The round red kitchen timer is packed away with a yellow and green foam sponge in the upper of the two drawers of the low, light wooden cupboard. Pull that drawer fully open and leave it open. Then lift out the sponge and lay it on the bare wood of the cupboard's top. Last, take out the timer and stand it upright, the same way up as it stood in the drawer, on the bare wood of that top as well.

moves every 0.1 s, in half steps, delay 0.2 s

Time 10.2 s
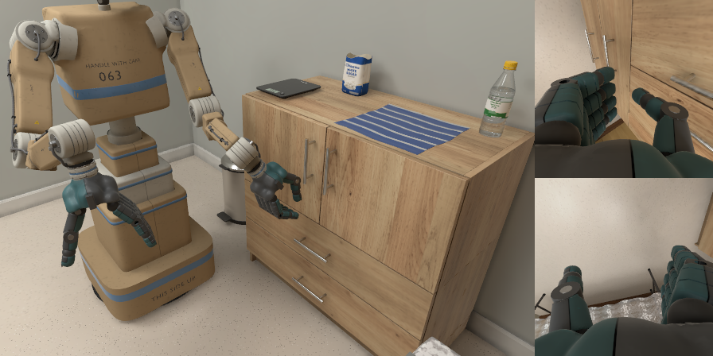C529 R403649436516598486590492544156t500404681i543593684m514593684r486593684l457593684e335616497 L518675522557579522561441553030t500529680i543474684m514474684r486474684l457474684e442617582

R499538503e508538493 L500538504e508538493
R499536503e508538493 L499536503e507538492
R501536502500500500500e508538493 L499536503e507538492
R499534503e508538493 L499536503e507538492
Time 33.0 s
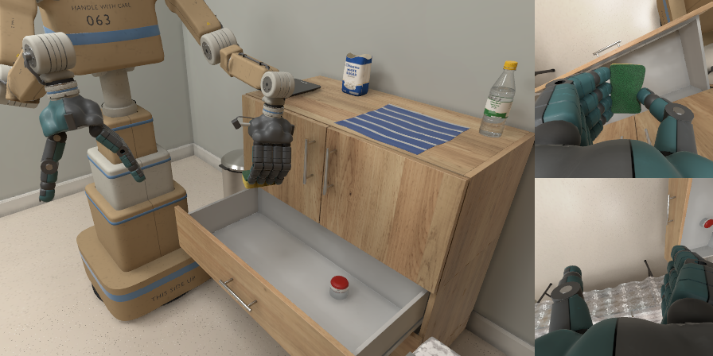C529 R404602436516598486590492544156t500404681i543593684m514593684r486593684l457593684e336569498 L495637511485598491470504595046t500538680i543467684m514467684r486467684l457467684e457560585

L498488508t500497499
R499492503500500500500
R499494503
Lt500496499
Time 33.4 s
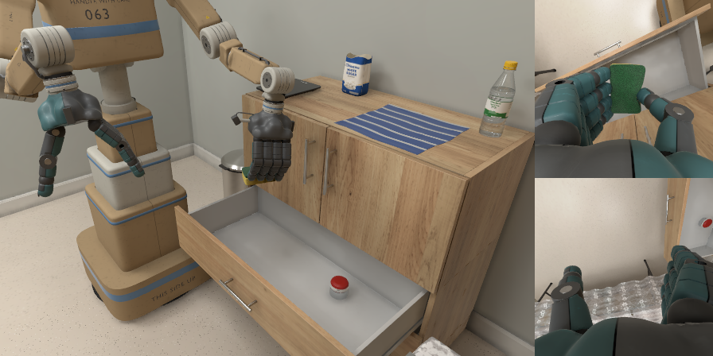C529 R404600436516598486590492544156t500404681i543593684m514593684r486593684l457593684e336565499 L495635511485598491470504595045t500538680i543467684m514467684r486467684l457467684e457555585

Lt500495499
hold
L502484512
L513470520500496500500
L528454530500494500500
